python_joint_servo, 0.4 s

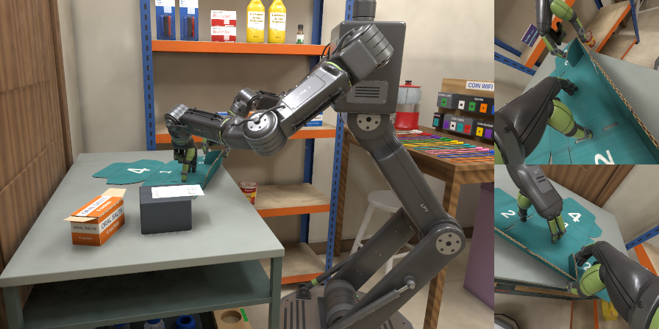R joints 39 37 -60 113 25 -73 61, 465 -94 49, -1 15 -99, 100 10 1, 42, tips 15 18 125, 23 76 126, 6 75 125, -10 40 66, -22 39 60. L joints 47 18 -48 68 73 -70 -62, 534 48 16, 9 -1 -100, -3 100 -1, 89, tips 16 7 124, 24 -100 125, 6 -95 125, -10 -41 64, -22 -40 58. Torso joints 421. Base. Camera 215 1235 372, 10 -96 -26, -99 -11 2
right.servo_j([0.685, 0.647, -1.042, 1.977, 0.436, -1.271, 1.065])
right.gripper.move(0.042)
right.move_thumb(0.015, 0.018, 0.125)
right.move_index(0.023, 0.076, 0.126)
right.move_middle(0.006, 0.075, 0.125)
right.move_ring(-0.010, 0.040, 0.066)
right.move_little(-0.022, 0.039, 0.060)
left.servo_j([0.829, 0.312, -0.838, 1.186, 1.276, -1.214, -1.075])
left.gripper.move(0.089)
left.move_thumb(0.016, 0.007, 0.124)
left.move_index(0.024, -0.100, 0.125)
left.move_middle(0.006, -0.095, 0.125)
left.move_ring(-0.010, -0.041, 0.064)
left.move_little(-0.022, -0.040, 0.058)
torso.move(0.421)
base.move(0.000, 0.000, 0.000)

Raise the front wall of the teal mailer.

right.servo_j([0.681, 0.568, -1.071, 1.989, 0.342, -1.397, 1.197])
right.move_thumb(0.015, 0.019, 0.124)
right.move_index(0.024, 0.076, 0.126)
right.move_little(-0.021, 0.039, 0.060)
left.servo_j([0.815, 0.305, -0.846, 1.153, 1.270, -1.201, -1.101])
left.gripper.move(0.087)
left.move_thumb(0.015, 0.003, 0.125)
left.move_index(0.024, -0.098, 0.125)
left.move_middle(0.006, -0.098, 0.125)
left.move_little(-0.021, -0.040, 0.058)
